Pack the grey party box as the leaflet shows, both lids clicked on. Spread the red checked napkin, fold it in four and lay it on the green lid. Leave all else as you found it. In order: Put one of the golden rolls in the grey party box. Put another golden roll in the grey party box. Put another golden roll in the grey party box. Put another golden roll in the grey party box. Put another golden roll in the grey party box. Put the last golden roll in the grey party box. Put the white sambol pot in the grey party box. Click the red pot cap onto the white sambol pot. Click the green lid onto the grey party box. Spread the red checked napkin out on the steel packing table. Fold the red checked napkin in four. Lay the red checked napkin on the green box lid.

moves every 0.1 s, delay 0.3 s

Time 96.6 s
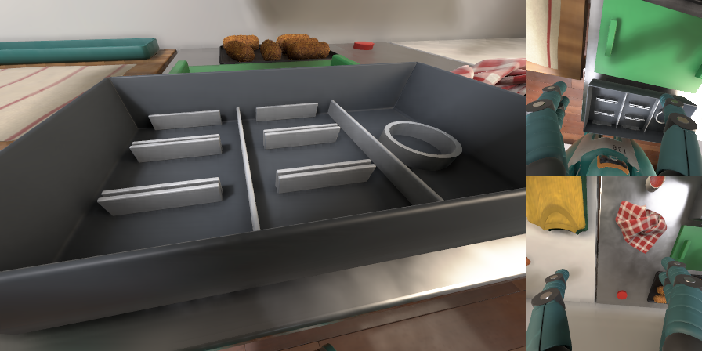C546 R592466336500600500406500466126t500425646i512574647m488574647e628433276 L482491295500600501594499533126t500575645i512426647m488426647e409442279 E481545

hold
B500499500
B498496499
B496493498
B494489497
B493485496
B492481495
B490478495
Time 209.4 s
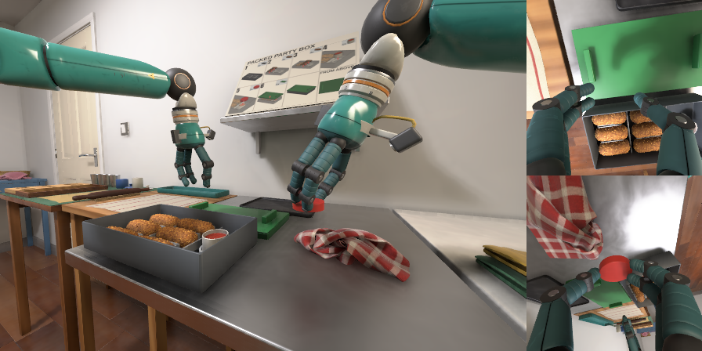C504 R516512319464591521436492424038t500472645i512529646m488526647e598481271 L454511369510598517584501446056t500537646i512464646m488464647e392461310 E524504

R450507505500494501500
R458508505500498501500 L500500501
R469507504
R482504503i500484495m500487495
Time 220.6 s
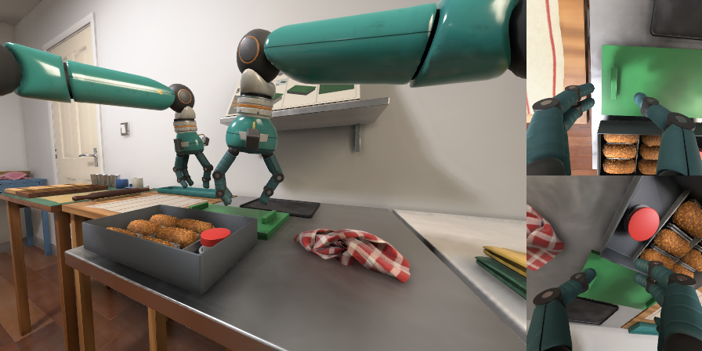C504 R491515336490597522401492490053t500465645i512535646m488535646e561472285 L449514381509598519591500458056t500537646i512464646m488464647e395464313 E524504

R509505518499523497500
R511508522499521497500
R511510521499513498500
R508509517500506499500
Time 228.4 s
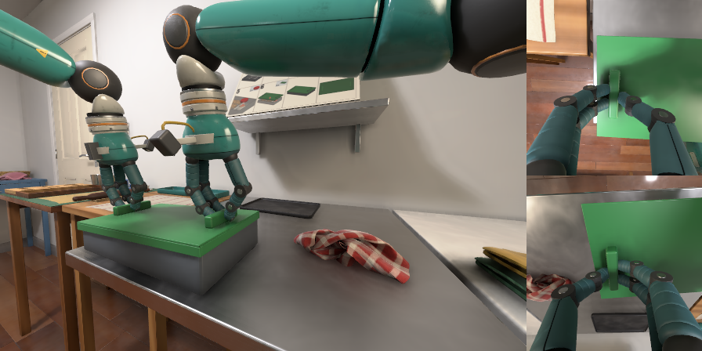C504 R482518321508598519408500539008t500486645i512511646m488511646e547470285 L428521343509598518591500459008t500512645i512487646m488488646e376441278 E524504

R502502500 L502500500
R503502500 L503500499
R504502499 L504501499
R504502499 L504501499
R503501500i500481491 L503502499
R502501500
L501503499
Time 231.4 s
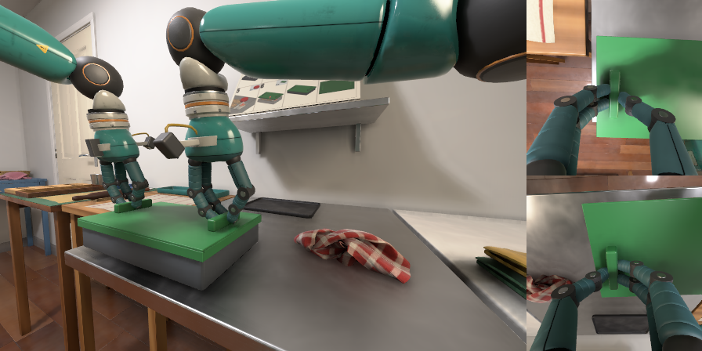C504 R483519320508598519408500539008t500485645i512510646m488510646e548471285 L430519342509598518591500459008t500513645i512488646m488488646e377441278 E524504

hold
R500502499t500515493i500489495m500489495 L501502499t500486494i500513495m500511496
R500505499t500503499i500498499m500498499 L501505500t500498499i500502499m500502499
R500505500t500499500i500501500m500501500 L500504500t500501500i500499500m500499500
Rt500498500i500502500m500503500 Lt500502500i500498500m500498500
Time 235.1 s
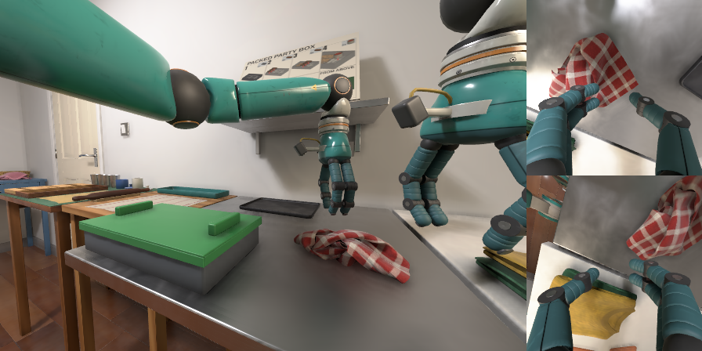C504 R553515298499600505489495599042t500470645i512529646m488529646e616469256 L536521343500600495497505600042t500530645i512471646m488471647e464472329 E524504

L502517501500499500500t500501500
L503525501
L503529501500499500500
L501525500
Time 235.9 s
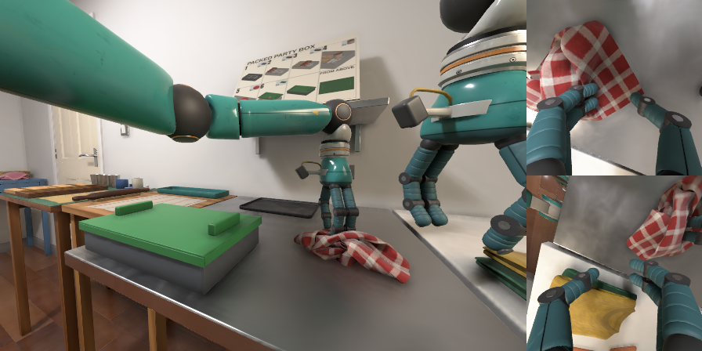C504 R553516298499600505489495599042t500470645i512529646m488529646e615469256 L537534343500600495496505600045t500532645i512469646m488470647e464478328 E524504

Lt500497500i500504500m500504500
Lt500496500i500505500m500505500
hold
Lt500496501i500505500m500505500
Lt500497501i500505500m500505500
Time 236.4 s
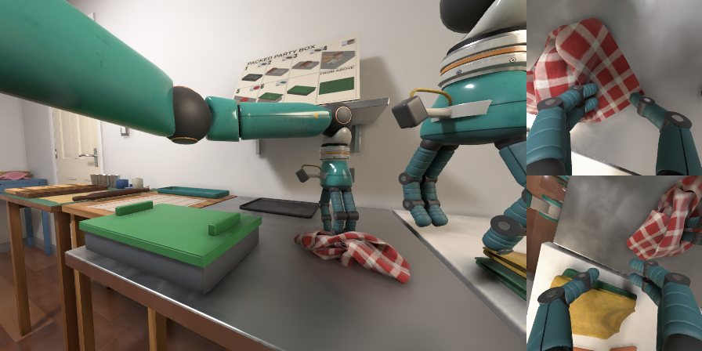C504 R553516298499600505489494599042t500470645i512529646m488529646e616469256 L537535343501600496496504600044t500531645i512470646m488470647e464479328 E524504

Lt500497501i500505500m500505500
Lt500496500i500505500m500505500
Lt500496500i500505500m500505500
Lt500496500i500505500m500505500
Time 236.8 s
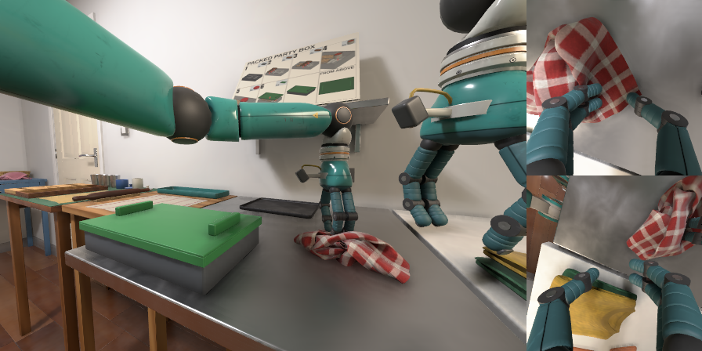C504 R553516298499600505489494599042t500470645i512529646m488529646e616469256 L537535343501600496496504600033t500526645i512476646m488476647e464479328 E524504

Lt500497501i500505500m500505500
Lt500497501i500505500m500505500
Lt500497501i500505500m500505500
Lt500497501i500505500m500505500
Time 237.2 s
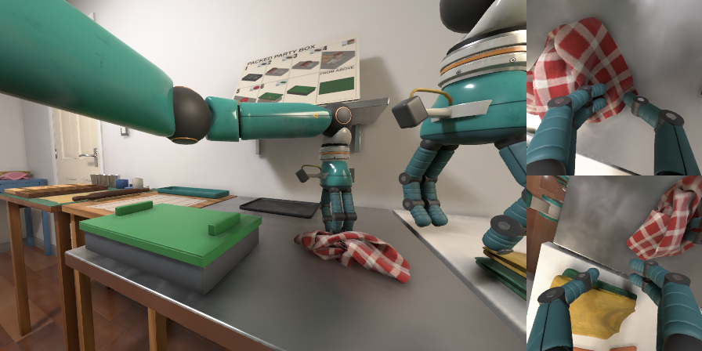C504 R553516298499600505489494599042t500470645i512529646m488529646e616469256 L537535343501600496496504600022t500521645i512481646m488482647e464479328 E524504

Lt500497501i500505500m500505500
Lt500497501i500505500m500505500
Lt500497501i500505500m500505500
Lt500496501i500505500m500505500
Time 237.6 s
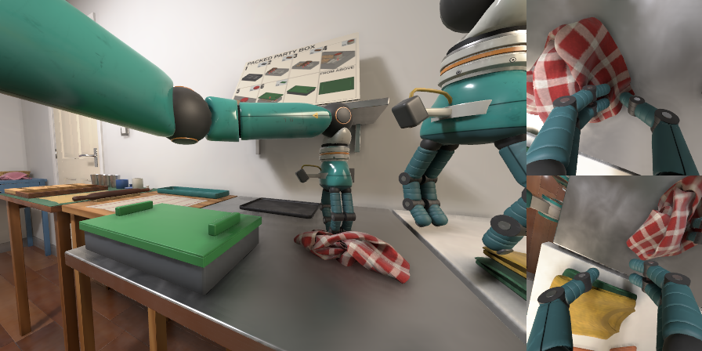C504 R553515298499600505489494599042t500470645i512529646m488529646e616469256 L537535343501600496496504600012t500516645i512487647m488487647e464479328 E524504

Lt500496501i500505500m500505500
Lt500496501i500505500m500506500
Lt500496501i500506500m500506500
Lt500499500i500502499m500502499
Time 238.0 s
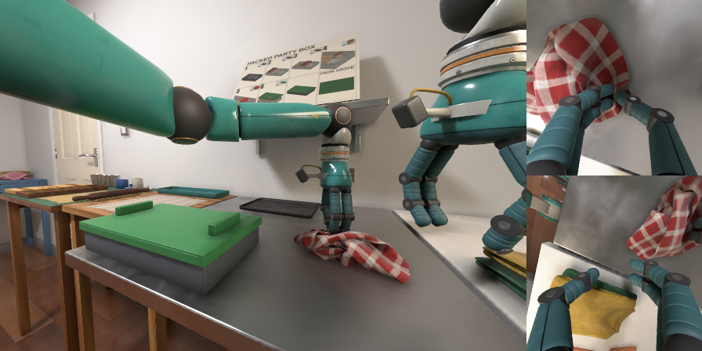C504 R553515298499600505489494599042t500470645i512529646m488529646e616469256 L537535343501600496496504600001t500510645i512492647m488492647e464479328 E524504

Lt500494497i500506497m500506497
Lt500490496i500509496m500510496
Lt500488494i500511495m500512495
Lt500488495i500511496
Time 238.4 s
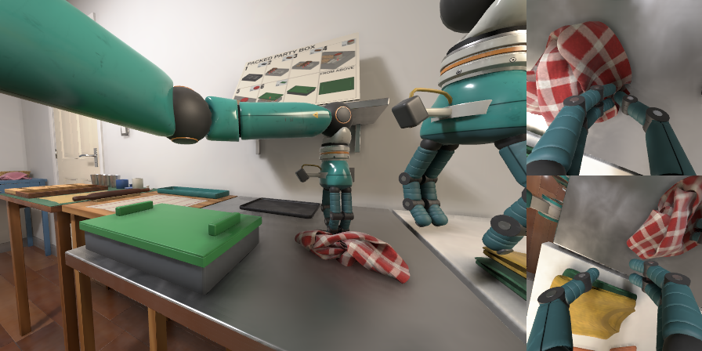C504 R553515298499600506489494599042t500470645i512529646m488529646e616469256 L537535343501600495496505600000t500509646i512494648m488494648e464479329 E524504

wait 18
L500502500
L500500500
L500496499
L499491499
L499485500
L500482500
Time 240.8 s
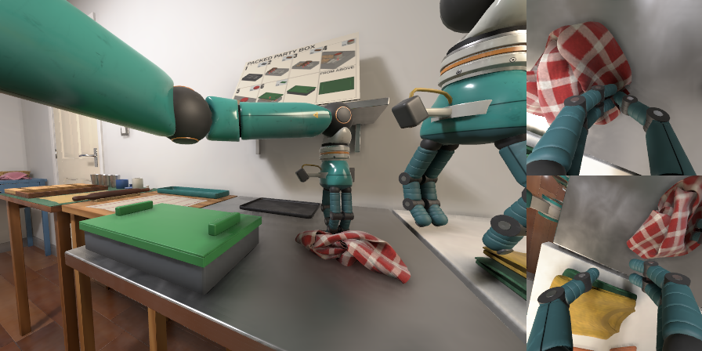C504 R553516298499600505489495599042t500470645i512529646m488529646e616469256 L537535343500600495496505600000t500508646i512496647m488495648e464479328 E524504

L501487500
hold
hold
hold
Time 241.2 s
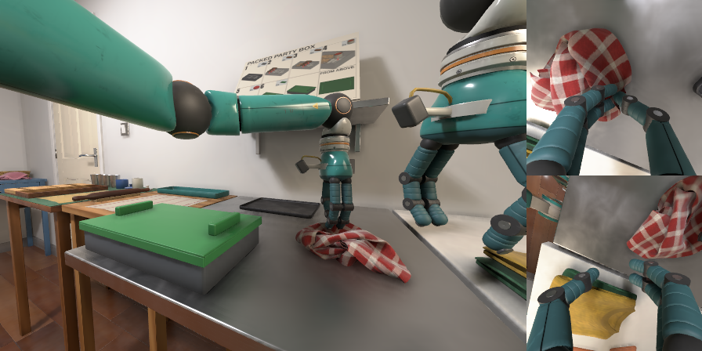C504 R553515298499600505489494599042t500470645i512529646m488529646e616469256 L537529343500600495496505600000t500508646i512496647m488496647e464476329 E524504

hold
R501497500502496499500t500499500i500501500m500501500 L499492499
R503494500505492499500 L499483497501502500500
R505489501509487498500 L499470495502503500500
R507486501513482497500 L499461493502504500500
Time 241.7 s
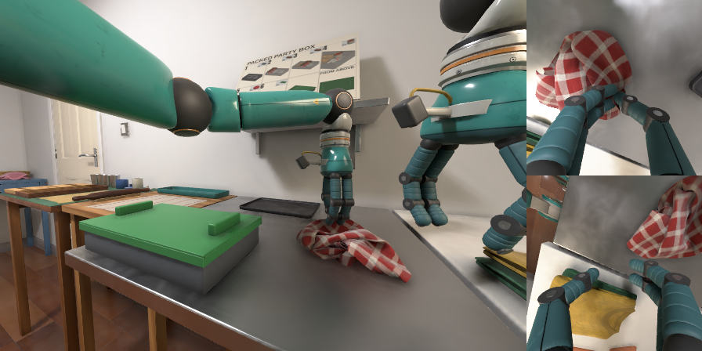C504 R553515298499600506488494599042t500470645i512529646m488529646e616469256 L537528343500600495496505600000t500508646i512496647m488496647e464476329 E524504

R509483500515478496500 L498454492502504499500
R510482500517476496500 L498451491503505499500e495468498
R510481501518475496500 L498449491504505498500e495462497
R510481501518474496500 L498449491505505497500e493461496
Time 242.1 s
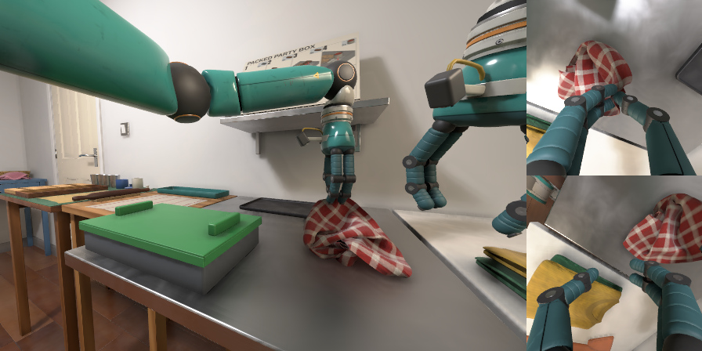C504 R556510299500598521466480592043t500469645i512529646m488530646e618467252 L537514341500600497500503600000t500508646i512496647m488496647e464469329 E524504

R511481501517474496500 L497451491505505496500e490463494
R511480502517475496500 L497449491506505495500e492465493
R511481502517475496500 L497450491506505494500
R510483502518475495500e511493453 L498450491507505493500e490472492
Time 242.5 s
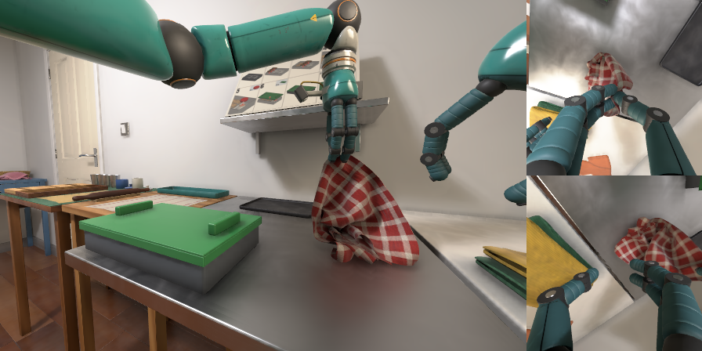C504 R560502300493589545434462565044t500469645i512530646m488530646e626465239 L536492337504600504508496600000t500508646i512496647m488496647e462455328 E524504

R509486503517476496500 L498450491507505493500e488468489
R507488503515478496500 L497450491507505493500
R506492504513481497500 L497453492507504494500
R504495504511484497500 L497458493507504494500
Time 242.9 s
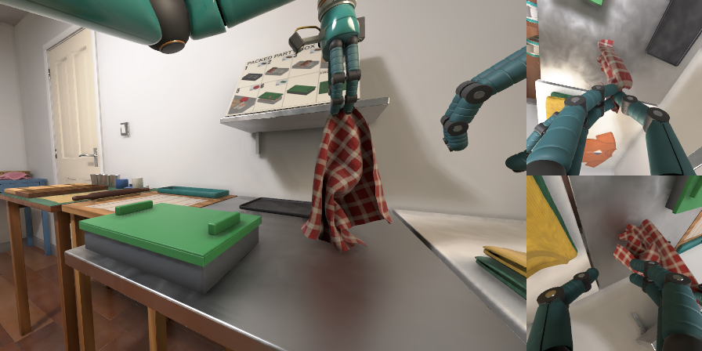C504 R564493301479576561414455526044t500469645i512530646m488530646e632462220 L535470333514598513514485598000t500508646i512496647m488496647e457441324 E524504

R503497504509487498500 L498467494505503495500
R502498503508488498500 L499478496503502497500
R502499503507489498500 L500489499502501498500
R501499504507490498500 L500497500
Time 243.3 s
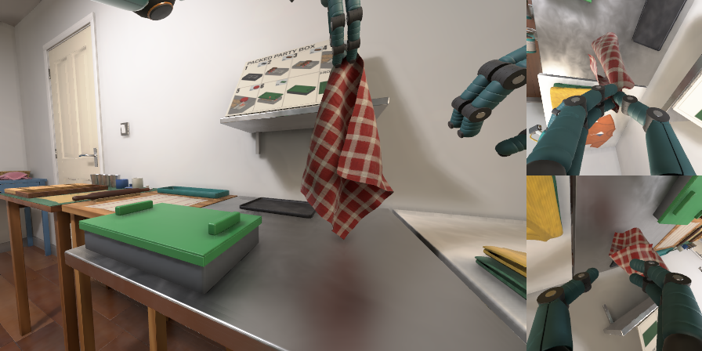C504 R566490303465566567410458494044t500469645i512530646m488530646e634461208 L534450330524594522518473594000t500508646i512496647m488496647e453430320 E524504

R501500504507490499500
R500500504508489499500
R500501505509488498500 L500500500
R500502505509487498500
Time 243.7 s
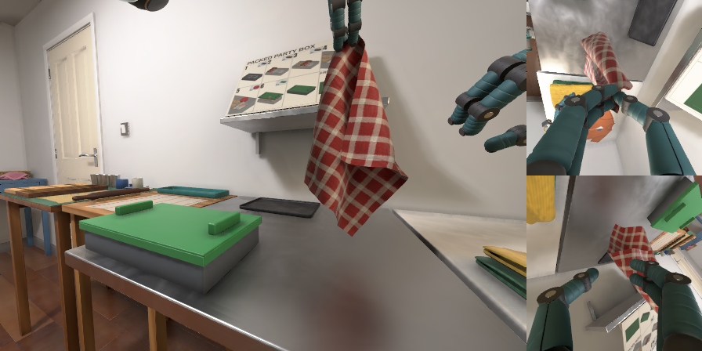C504 R566489304456559567411462475044t500469645i512530646m488530646e634461204 L534446329527593524519470594000t500508646i512496647m488496647e453428319 E524504

R500504507510485497500
R498505509513482497500
R497507511515478496500
R497509512517476495500e499539521
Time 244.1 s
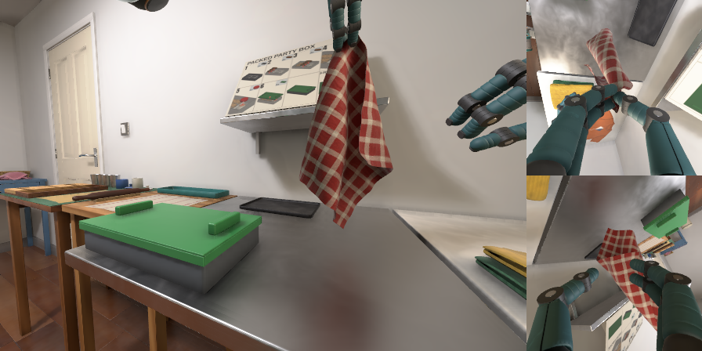C504 R566489306445552565417468455044t500469645i512530646m488530646e634464203 L534446329527593524519470594000t500508646i512496647m488496647e453428319 E524504

R497508512517477496500e496539524
R497507511515479497500e494535524
R497505508511484497500e494525520
R498504506507490497500
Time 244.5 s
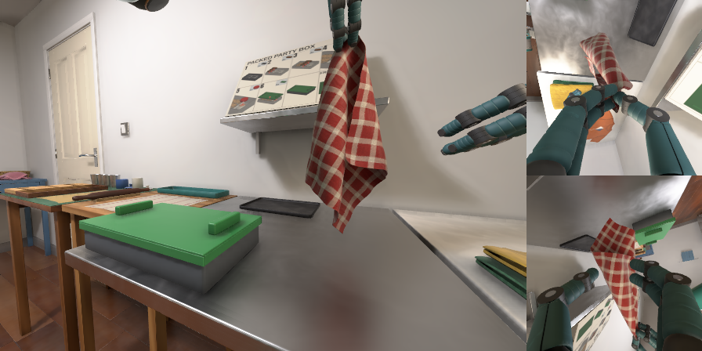C504 R564492311428542555435486425044t500469645i512530646m488530646e634477209 L534446329527593524519470594000t500508646i512496647m488496647e453428319 E524504

R499502503504495498500
hold
hold
hold
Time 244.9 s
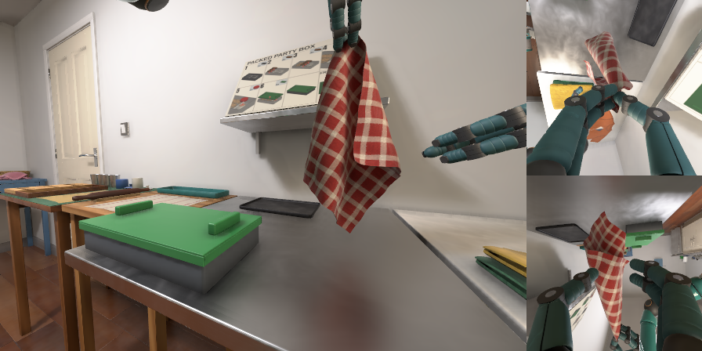C504 R563494314419538545452499412044t500469645i512530646m488530646e632489218 L534446329527593524519470594000t500508646i512496647m488496647e453428319 E524504

hold
hold
hold
hold
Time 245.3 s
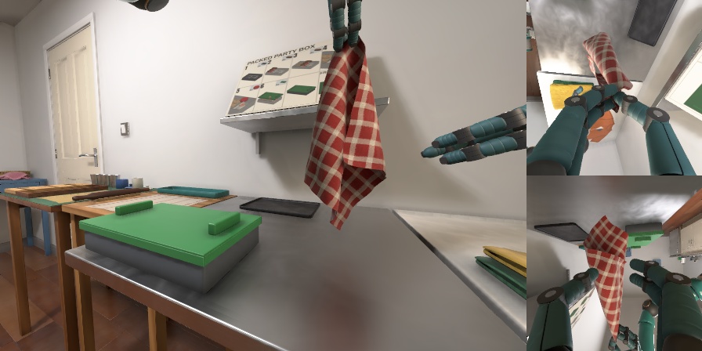C504 R563494314419538544452500412044t500469645i512530646m488530646e632489219 L534446329527593524519470594000t500508646i512496647m488496647e453428319 E524504

hold
hold
hold
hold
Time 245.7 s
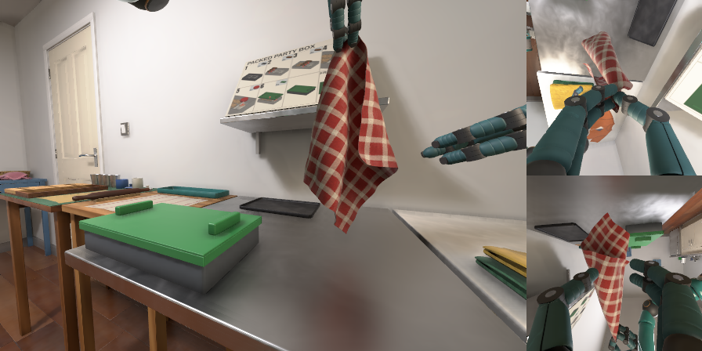C504 R563494314419538545452500412044t500469645i512530646m488530646e632489218 L534446329527593524519470594000t500508646i512496647m488496647e453428319 E524504

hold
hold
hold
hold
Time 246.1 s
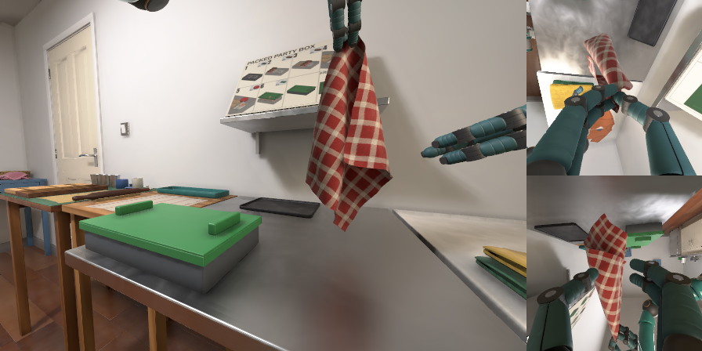C504 R563494314419538545452500412044t500469645i512530646m488530646e632489218 L534446329527593524519470594000t500508646i512496647m488496647e453428319 E524504

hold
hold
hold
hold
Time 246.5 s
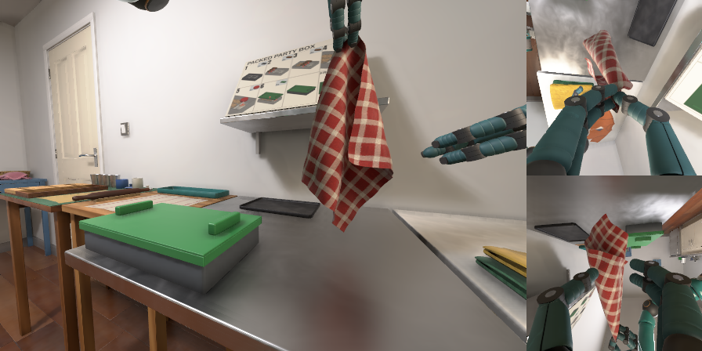C504 R563494314419538545452500412044t500469645i512530646m488530646e632489218 L534446329527593524519470594000t500508646i512496647m488496647e453428319 E524504

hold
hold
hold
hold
